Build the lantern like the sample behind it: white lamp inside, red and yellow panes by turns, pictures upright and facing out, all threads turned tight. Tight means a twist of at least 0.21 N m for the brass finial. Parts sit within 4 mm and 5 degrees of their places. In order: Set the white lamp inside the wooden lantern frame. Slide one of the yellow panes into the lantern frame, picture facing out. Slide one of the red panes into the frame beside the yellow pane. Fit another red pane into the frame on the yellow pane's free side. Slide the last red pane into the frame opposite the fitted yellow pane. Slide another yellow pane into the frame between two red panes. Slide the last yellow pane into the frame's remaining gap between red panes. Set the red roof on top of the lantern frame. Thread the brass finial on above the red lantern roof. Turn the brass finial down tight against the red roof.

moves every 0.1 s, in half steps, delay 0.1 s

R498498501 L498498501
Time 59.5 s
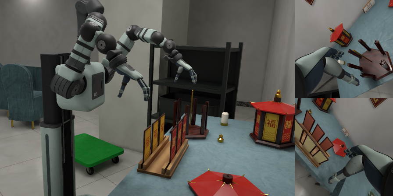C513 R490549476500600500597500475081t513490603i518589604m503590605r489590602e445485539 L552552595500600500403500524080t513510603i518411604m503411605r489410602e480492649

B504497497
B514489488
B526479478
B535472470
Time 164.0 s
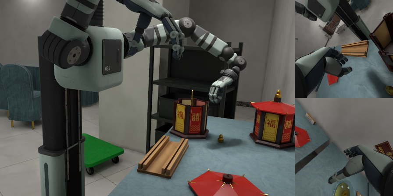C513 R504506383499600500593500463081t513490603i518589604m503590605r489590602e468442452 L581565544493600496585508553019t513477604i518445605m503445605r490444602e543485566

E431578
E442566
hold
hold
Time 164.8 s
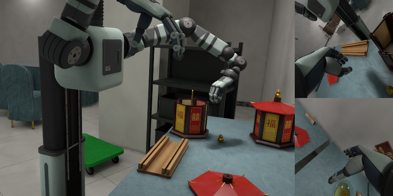C513 R504506383499600500593500463081t513490603i518589604m503590605r489590602e468442452 L581565544493600496585508552019t513477604i518445605m503445605r490444602e543485566

hold
L493498474500488500500t500504500i500496500m500497500r500496500
L489500444500476498500t500507500i500493500m500493500r500493500
L486510414502464498500t500510500i500490500m500490500r500490500
L482522392502454498500t500511500i500489500m500489500r500489500
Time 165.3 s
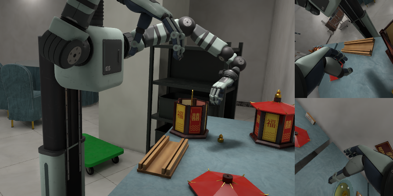C513 R504506383499600500593500463081t513490603i518589604m503590605r489590602e468442452 L580565536494600495578507562028t513481604i518440605m503440605r490439602e543484567

L481528382502450496500t500510500i500490500m500491500r500491500
L483530380502448496500i500494500
L483530380502448498500
L481530378502448498500
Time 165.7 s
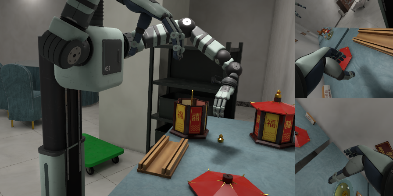C513 R504506383499600500593500463081t513490603i518589604m503590605r489590602e468442452 L577572510497600496549505587049t513492604i518429605m503430605r490429602e543485567

L481530376502448498500e515528460
L481532378502448498500e515532450
L481532378502448498500e513532436
L481532378502448498500
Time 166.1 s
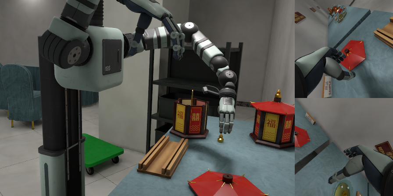C513 R504506383499600500593500463081t513490603i518589604m503590605r489590602e468442452 L574579483499600498512502599050t513492604i518429605m503429605r490429602e546490559

L481532378502446498500
L483534380502448498500
L484542388502452498500
L484552400502458500500
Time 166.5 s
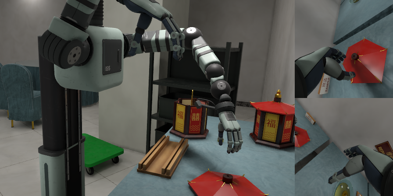C513 R504506383499600500593500463081t513490603i518589604m503590605r489590602e468442452 L571586457500600500473500596051t513492604i518429605m503429605r490429602e547497539

L487554434502472500500
L493550470500486498500
L498530492500494498500
L500510502
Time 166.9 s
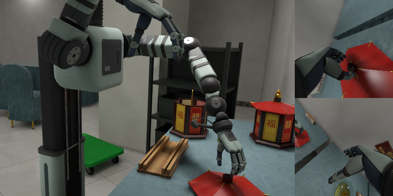C513 R504506382499600500593501463081t513490603i518589604m503590605r489590602e468442452 L569598444500600501456499590051t513492604i518429605m503429605r490429602e543507522

hold
hold
hold
hold
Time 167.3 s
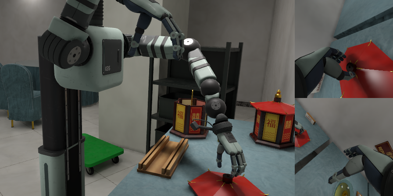C513 R504506383499600500593500463081t513490603i518589604m503590605r489590602e468442452 L569598445500600501456499590051t513492604i518429605m503429605r490429602e542508521

hold
L500498504
L500498506
L500500504
hold
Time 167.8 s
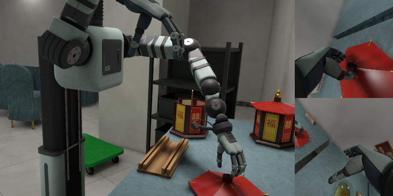C513 R504506383499600500593500463081t513490603i518589604m503590605r489590602e468442452 L569598445500600501456499590051t513492604i518429605m503429605r490429602e542508522

hold
hold
L504512504498500500500t500496500i500504500m500503500r500503500
L508528506496500498500t500492500i500507500m500506500r500507500
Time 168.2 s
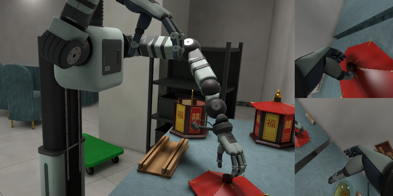C513 R504506383499600500593500463081t513490603i518589604m503590605r489590602e468442452 L570598445500600501456499590050t513492604i518429605m503429605r490429602e542508521

L506534506t500489500i500510500m500509500r500510500
L500530504t500489500i500511500m500511500r500511500
L498516502t500490500i500511500m500511500r500511500
Lt500490500i500511500m500511500r500511500
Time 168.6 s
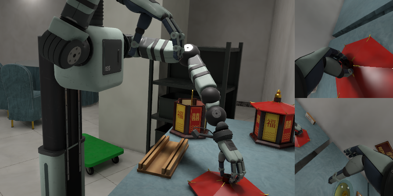C513 R504506383499600500593501463081t513490603i518589604m503590605r489590602e468442452 L571606445501600500456501590028t513481604i518440605m503440605r490440602e542514521

L498500504t500498500i500501500m500500499r500504500
Lt501489497i500504498m500501498
Lt502481494i499509497m500503498
Lt502480493i499512496m500506498
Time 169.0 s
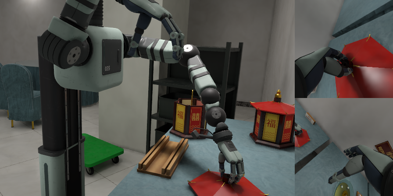C513 R504506383499600500593500463081t513490603i518589604m503590605r489590602e468442452 L571606445501600500456501590025t513479605i518442606m503441605r490447602e542514521

Lt502480493i499514496m501509498r500501500
Lr500503500
hold
hold
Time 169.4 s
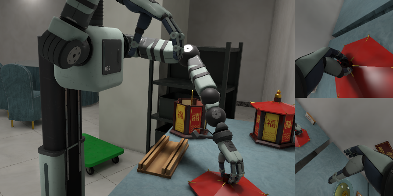C513 R504506383499600500593500463081t513490603i518589604m503590605r489590602e468442452 L571606445501600500456501590023t513478604i518443605m503442605r490448602e542514521

L498472504e506490510
L498444510500502500500
L499416526498510500500
L495402550500518500500
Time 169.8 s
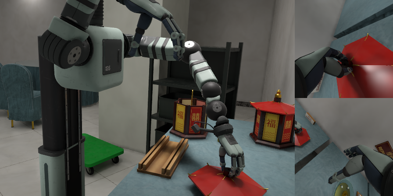C513 R504506383499600500593501463081t513490603i518589604m503590605r489590602e468442452 L571598447501600500457501590023t513478604i518443605m504442606r490449602e543511524

L494408582500526500500
L492428604500534500500
L491438618500538500500
L491444620500540500500e494454610
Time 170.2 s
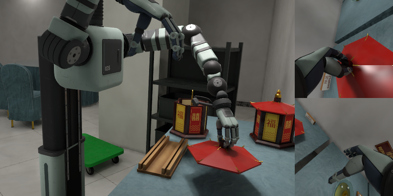C513 R504506383499600500593500463081t513490603i518589604m503590605r489590602e468442452 L570581465502600499477501597023t513478604i518443605m504442606r490449602e546494541

L491446620500542502500e486464606
L491448620500542502500e478466598
L491446620500542500500e470464589
L491446622502542500500e466468579
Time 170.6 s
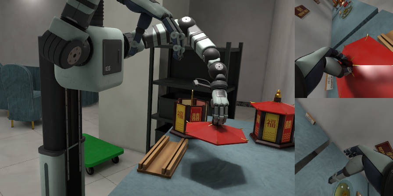C513 R504506383499600500593501463081t513490603i518589604m503590605r489590602e468442452 L568570490501600499507501600023t513478604i518443605m504442606r490449602e543484565

L491448620502540500500e462468569
L491448618500540500500
L491448620502540500500
L491448620502540500500
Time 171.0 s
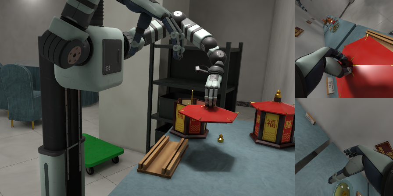C513 R504506383499600500593500463081t513490603i518589604m503590605r489590602e468442452 L566559516501600498537501593023t513478604i518443605m504442606r490449602e535477581

L491448618502542502500
L491448618502542502500
L491452620502540500500
L491456624502542500500
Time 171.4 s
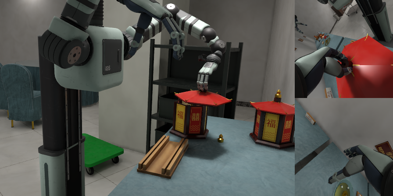C513 R504506383499600500593500463081t513490603i518589604m503590605r489590602e468442452 L564549542500600498563501578023t514478604i518443605m504442606r490449602e526468586

L491464626502542500500
L491472622502542500500
L492482616502540500500t500481494
L494492600502534500500
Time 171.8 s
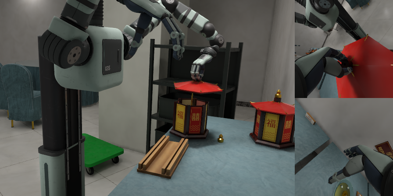C513 R504506383499600500593500463081t513490603i518589604m503590605r489590602e468442452 L562542568500600498584501555023t514478604i518443605m504442606r490449602e522459579

L494502576502526500500
L495508550502518500500
L495510526500510500500
L496508510
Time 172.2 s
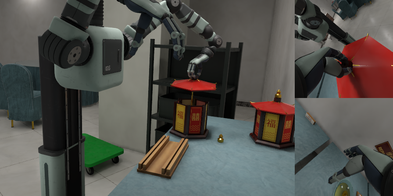C513 R504506383499600500593501463081t513490603i518589604m503590605r489590602e468442452 L562544583499600499592501540023t513478604i518443605m504442606r490449602e525459573

L496504502
L496500500502500500500
hold
hold
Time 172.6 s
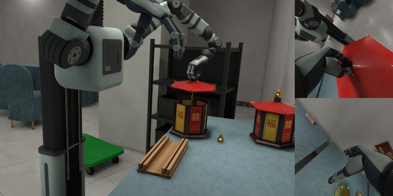C513 R504506383499600500593500463081t513490603i518589604m503590605r489590602e468442452 L562545584499600499592501539023t513478604i518443605m504442606r490449602e527460572

Lm500509496
hold
hold
hold
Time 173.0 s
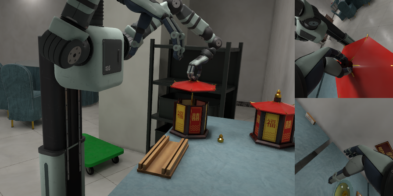C513 R504506383499600500593500463081t513490603i518589604m503590605r489590602e468442452 L562545584499600499592501539023t513478604i518443605m503442605r490449602e527460572

hold
L494496496
hold
hold
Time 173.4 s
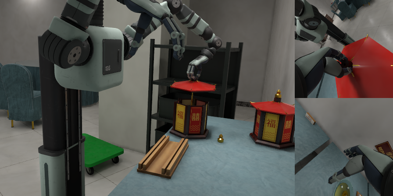C513 R504506383499600500593500463081t513490603i518589604m503590605r489590602e468442452 L561545584499600499592501539023t513478604i518443605m503442605r490449602e526459572

hold
L496502496500512500500
L494506496500524500500
L494510496500518500500
